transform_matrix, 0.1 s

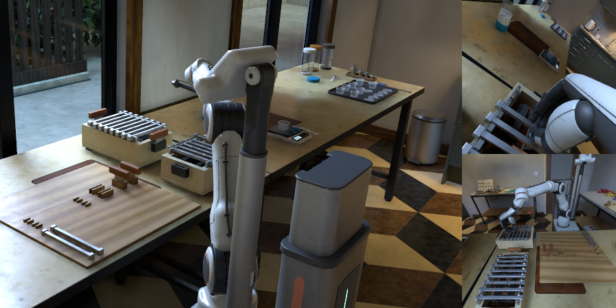R 500 -562 131, -1 -2 -100, -1 -100 2, 5, tips 21 51 176, 34 77 178, 9 77 178, -14 61 79, -31 59 72. Base. Camera -575 1061 867, 49 -79 -38, -83 -55 8
matrix: 1.000 -0.012 -0.013 0.500 -0.012 -1.000 -0.016 -0.562 -0.013 0.016 -1.000 0.131; gripper: 0.005; thumb: 0.021 0.051 0.176; index: 0.034 0.077 0.178; middle: 0.009 0.077 0.178; ring: -0.014 0.061 0.079; little: -0.031 0.059 0.072
base: 0.000 0.000 0.000

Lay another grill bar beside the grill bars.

matrix: 1.000 -0.011 -0.013 0.500 -0.012 -1.000 -0.016 -0.562 -0.013 0.016 -1.000 0.127; gripper: 0.000; thumb: 0.022 0.067 0.171; index: 0.032 0.070 0.176; middle: 0.008 0.069 0.174
